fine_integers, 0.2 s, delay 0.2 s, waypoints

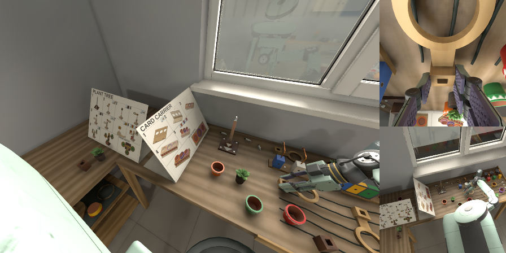R 670 -149 50, -9 57 -81, -99 -17 0, 33. Base. Camera 228 45 573, 66 41 -64, 53 -85 0
66963,-14851,5027,-20357,17212,6467,3312,0,0,0

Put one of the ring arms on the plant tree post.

64154,-12989,7985,-25050,13084,6643,2393,12,-43,-4
